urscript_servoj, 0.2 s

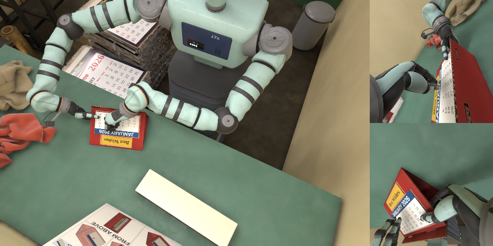R joints 63 70 -66 70 -78 110 -123, 479 -288 49, -22 97 -9, -28 -15 -95, 3, tips 11 19 106, 17 35 95, 5 33 89. L joints 79 6 -58 83 59 -83 70, 491 -199 72, 8 -11 -99, -76 64 -13, 0, tips 13 -37 104, 17 -48 106, 3 -47 105. Torso joints 222. Base. Camera 749 175 904, -41 -15 -90, -40 92 2
servoj([1.0983, 1.2267, -1.1519, 1.2176, -1.3580, 1.9117, -2.1504]) # right
rq_move(246) # right
set_thumb([0.011, 0.019, 0.106]) # right
set_index([0.017, 0.035, 0.095]) # right
set_middle([0.005, 0.033, 0.089]) # right
servoj([1.3717, 0.1095, -1.0109, 1.4470, 1.0217, -1.4437, 1.2208]) # left
rq_move(255) # left
set_thumb([0.013, -0.037, 0.104]) # left
set_index([0.017, -0.048, 0.106]) # left
set_middle([0.003, -0.047, 0.105]) # left
set_torso([0.222])
set_base([0.000, 0.000, 0.0000])

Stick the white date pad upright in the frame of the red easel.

servoj([1.0999, 1.2276, -1.1527, 1.2201, -1.3611, 1.9100, -2.1469]) # right
rq_move(255) # right
set_thumb([0.013, 0.042, 0.100]) # right
set_index([0.017, 0.033, 0.093]) # right
set_middle([0.006, 0.026, 0.083]) # right
servoj([1.3628, 0.1031, -1.0195, 1.4535, 1.0073, -1.4500, 1.2400]) # left
set_index([0.017, -0.043, 0.105]) # left
set_middle([0.003, -0.044, 0.105]) # left
set_base([0.000, 0.000, -0.0003])
